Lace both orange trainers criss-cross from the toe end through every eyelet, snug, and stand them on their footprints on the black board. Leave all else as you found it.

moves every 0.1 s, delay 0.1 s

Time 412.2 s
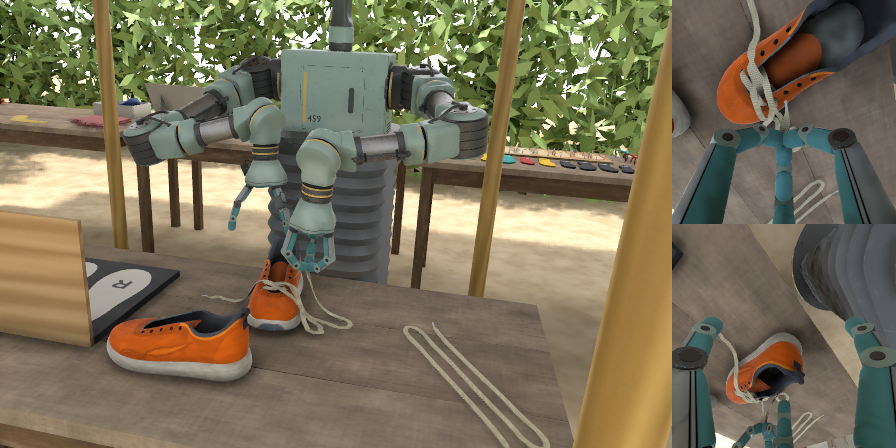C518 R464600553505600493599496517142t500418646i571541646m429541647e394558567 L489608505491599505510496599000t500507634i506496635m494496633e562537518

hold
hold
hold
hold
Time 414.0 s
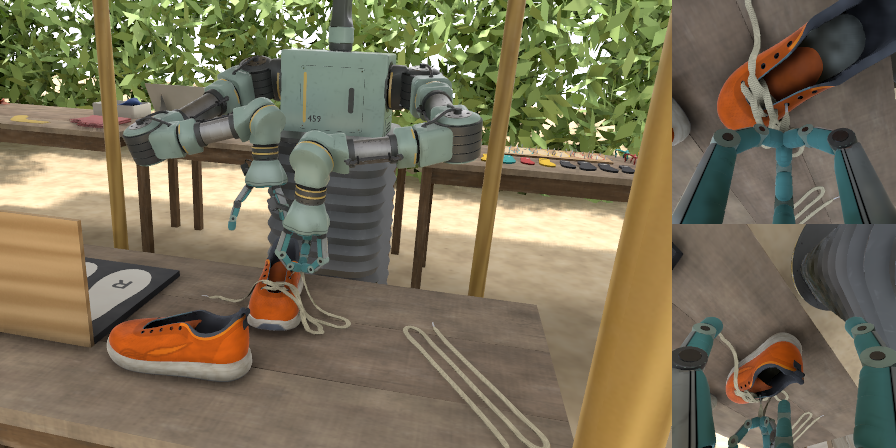C518 R464600553505600493599496517142t500418646i571541646m429541647e394558567 L486609507491599505510496599000t500507634i506496635m494496633e559539518

R492516469500498499500 L501500501
R492518468
R494523478e505527513 L501501501501499502500
R497527489500499500500e507530514 L501500501501499503500
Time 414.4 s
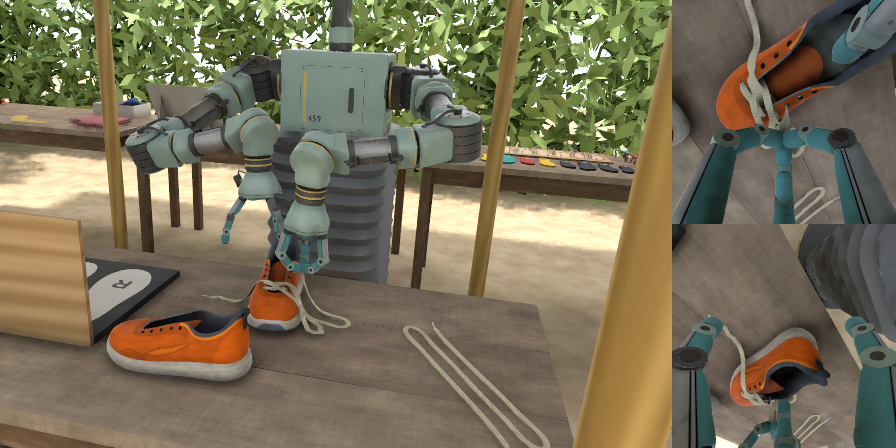C518 R461606543506600494598495518142t500418646i571541646m429541647e394563570 L486609507491599505510496599000t500507634i506496635m494496633e559540518

R500526498e507528514 L501501502501499504500
R501521501e506523512 L501501502501499504500
R501517501 L501501502501499504500
R501516502 L501501501501499503500
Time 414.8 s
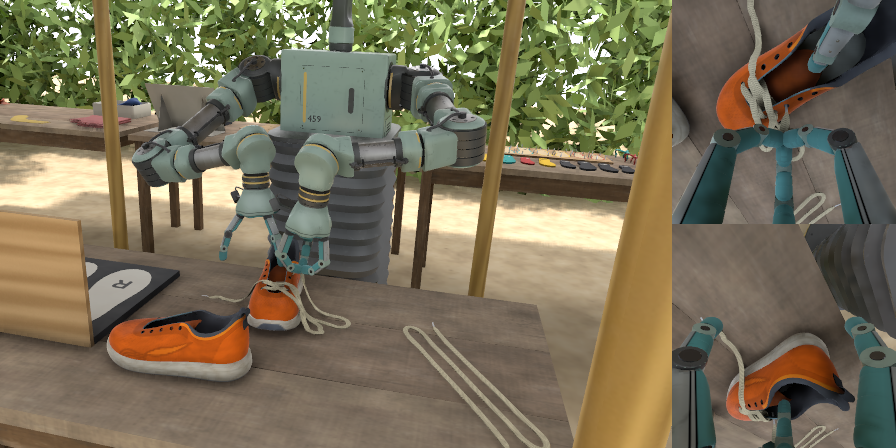C518 R461615541506600494598495519142t500418646i571541646m429541647e396572574 L486610507487599507509494599000t500507634i506496635m494496633e561541518

R500516501 L501501501501499503500
R500516501 L500501501501499504500
R500513501 L501503502502498507500
R501509501 L502504502503497510500
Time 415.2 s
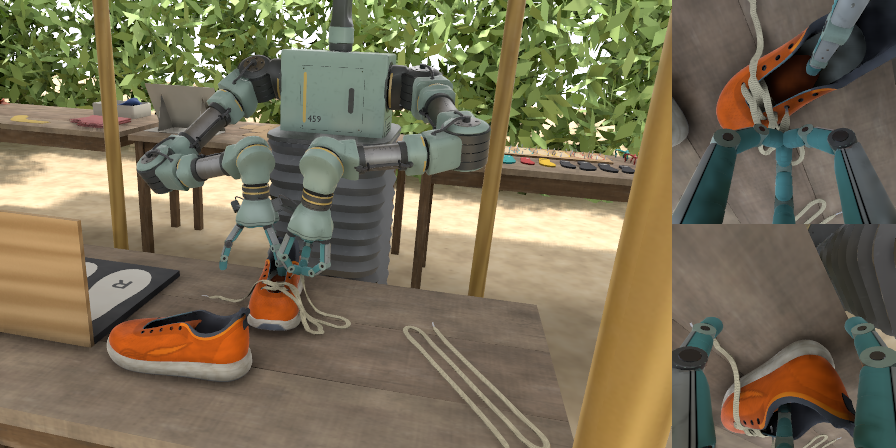C518 R461620541506600494598495519142t500418646i571541646m430542647e397577578 L486611507483598508508493599000t500507634i506496635m494496633e563543519

Rm499499499 L502507503504496514500
R501502500 L502507502504495516500
L501507503504496516500
Rm499499500 L501505503503496513500
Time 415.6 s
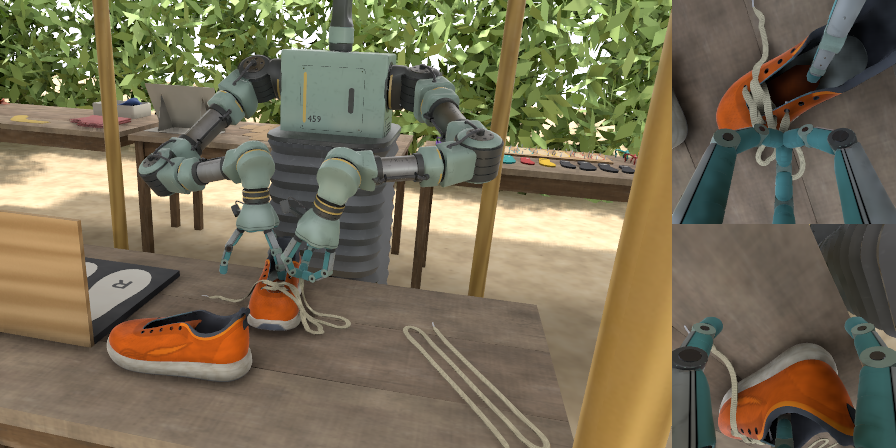C518 R461622541506600494598495519142t500418646i571541646m430541646e398579579 L486613508468594512504489599000t500507634i506496635m494496633e571549521

R500499501 L500503502502498509500
hold
Rm498499500
hold
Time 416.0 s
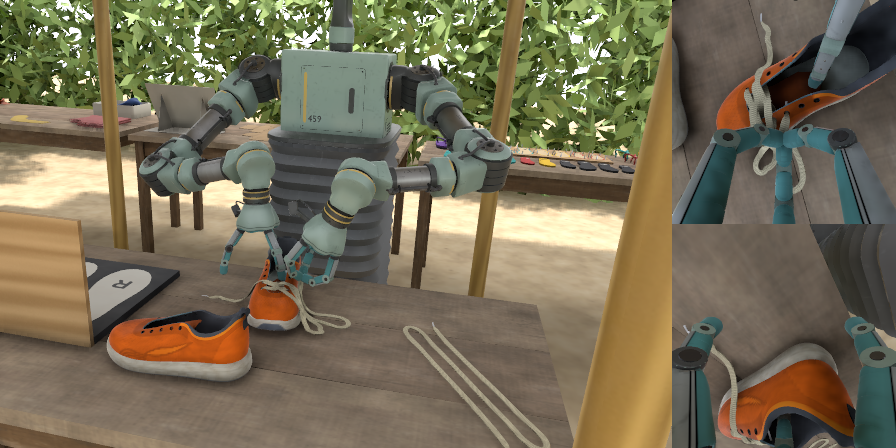C518 R461622541506600494598495519142t500418646i571541646m429541646e398579579 L485614508458590513503487599000t500507634i506496635m494496633e576554524

hold
L499499503
L497500504
L496501504
L495501504
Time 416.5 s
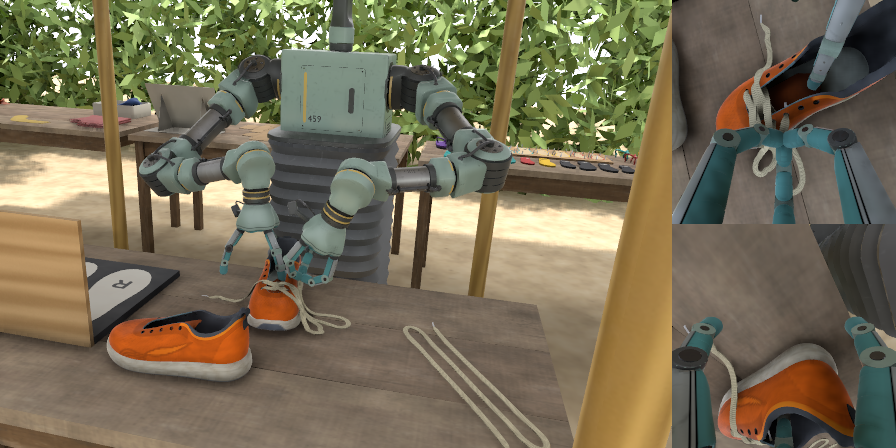C518 R461622541506600494598495519142t500418646i571541646m429541646e398579579 L485615509458590513503487599000t500507634i506496635m494496633e576554524

L496501503
L496501504
Rm500499500
R500498501
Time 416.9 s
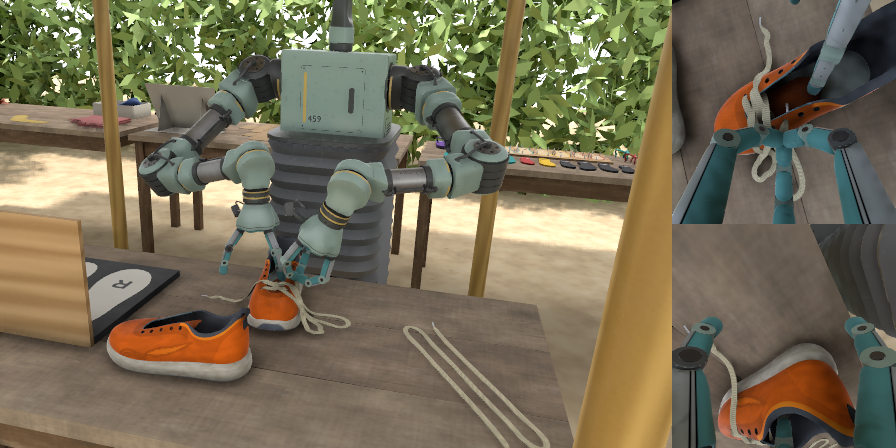C518 R461622541506600494598495519142t500418646i571541646m428541646e398579579 L483615510458590513503487599000t500507634i506496635m494496633e575555524

R500494501
R500488501m500499501
R500484501 L500499501
R500482501 L499499501
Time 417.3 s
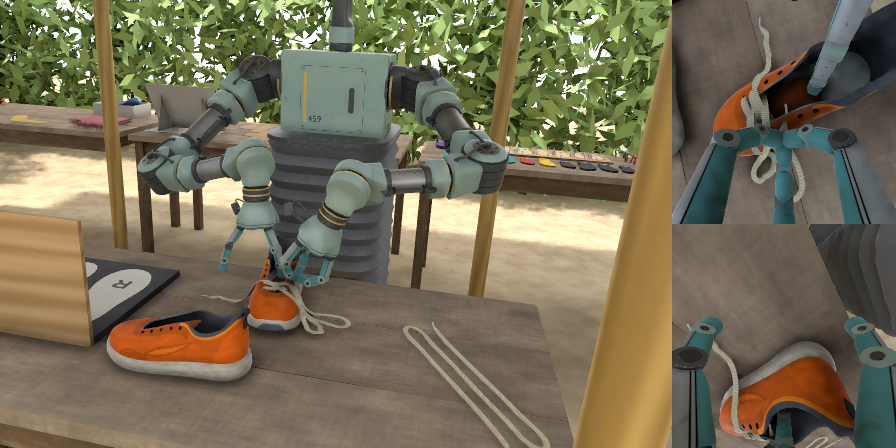C518 R461620541506600494598495519142t500418646i571541646m428541647e398578578 L483616510458590513503487599000t500507634i506496635m494496633e575555524

R500482501
R500482501e499489492 L499499502
R501482501 L499500502
R501481501m502499500 L498500503
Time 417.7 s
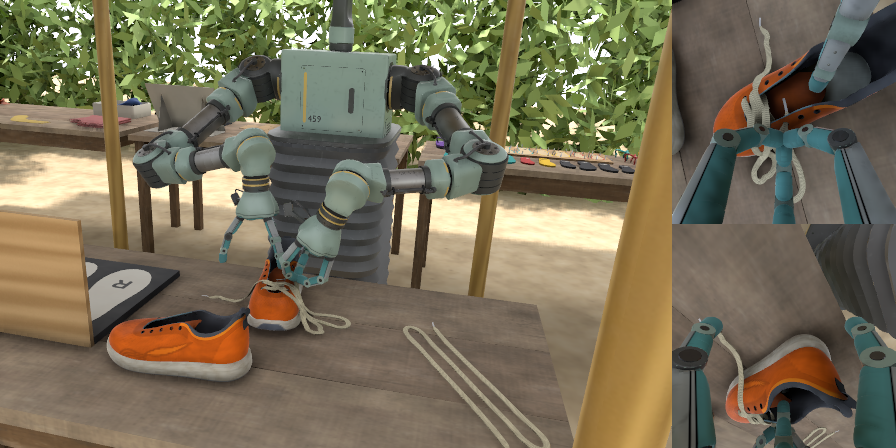C518 R461615541506600494598495519142t500418646i571541646m428541647e396573575 L483616510458590513503487599000t500507634i506496635m494496633e575555524

R501477501
R500474503m500501499
R502474511500499500500
R503478520500497500500m499501500
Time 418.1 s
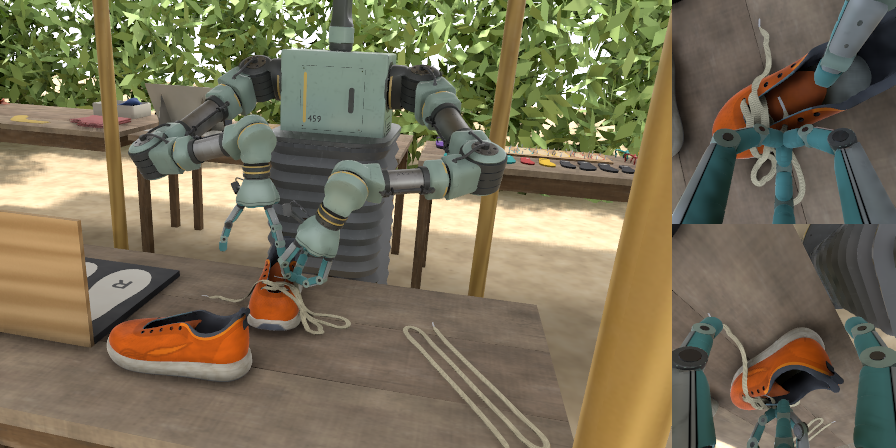C518 R461607541506600494598495519142t500418646i571541646m429540647e395567572 L482616511458590513503487599000t500507634i506496635m494496633e574556524

R505481528500496500500
R504483528500496500500e497488496
R504488521
R502493511
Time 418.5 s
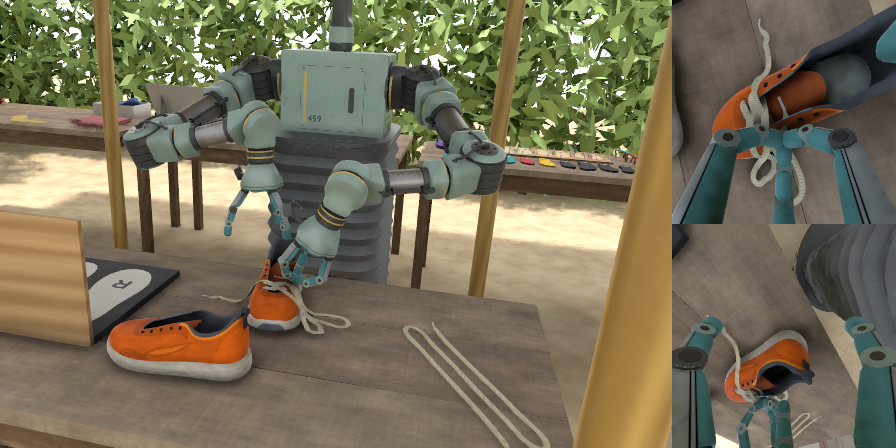C518 R462601550506600494597495523142t500418646i571541646m428541647e393560569 L482616511458590513503487599000t500507634i506496635m494496633e574556524

hold
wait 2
L501498501t500495496i493505494m505503496
L501497501t500500498i498502496m501500498
Lt500506499i505498498m495497499
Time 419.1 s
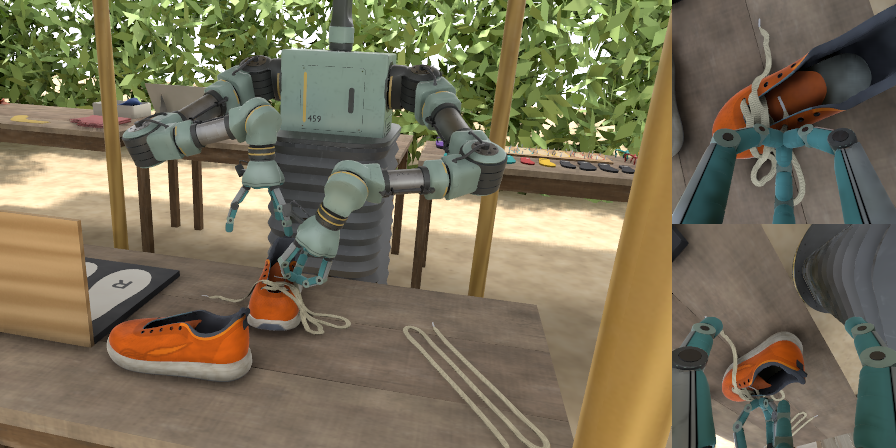C518 R463600551506600494597495524142t500418646i571541646m429541647e393560569 L482616511458590513503487599000t500507634i506496635m494496633e574556524

L501497500t500508499i507497498m494496499
Lm494497500
L501497500
L503494500
